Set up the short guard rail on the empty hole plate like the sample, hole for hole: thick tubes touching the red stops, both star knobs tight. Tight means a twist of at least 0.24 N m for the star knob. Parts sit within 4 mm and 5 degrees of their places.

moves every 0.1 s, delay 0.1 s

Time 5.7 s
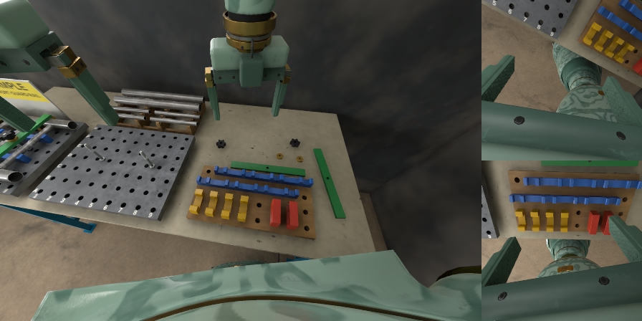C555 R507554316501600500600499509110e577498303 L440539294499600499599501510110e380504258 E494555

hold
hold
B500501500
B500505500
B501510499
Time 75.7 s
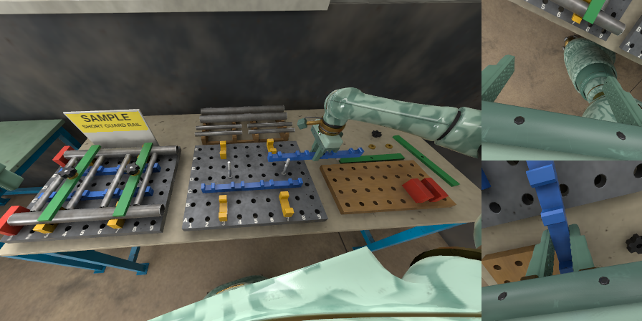C551 R568612344500600500494500600020e619546294 L404550275499600499596501526110e373503210 E485551

R439495498
R439495498500499502500
R439495497
R441496497
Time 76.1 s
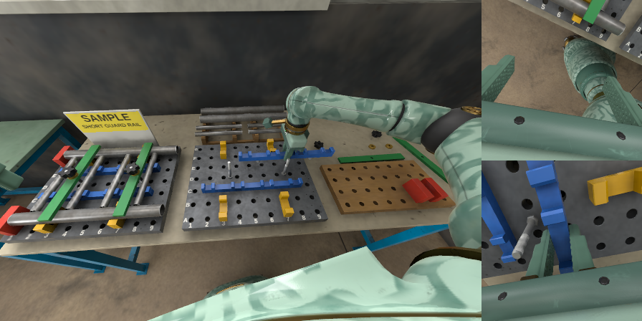C551 R542611344500600500493500600020e604549307 L404550275499600499596501526110e373503210 E485551

R444497498
R453501498
R464506498
R479510499
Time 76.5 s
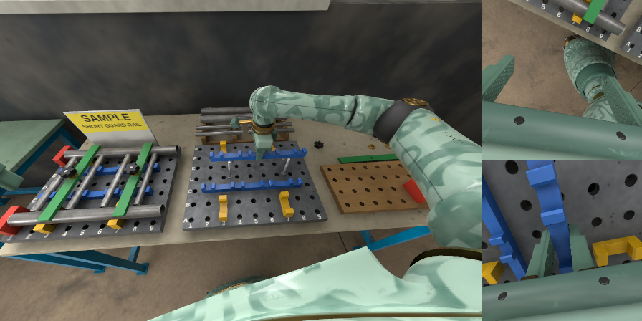C551 R518611343500600500493500600020e585550316 L404550275500600499596501526110e373503210 E485551

R492511500
R499507500
hold
R501499500
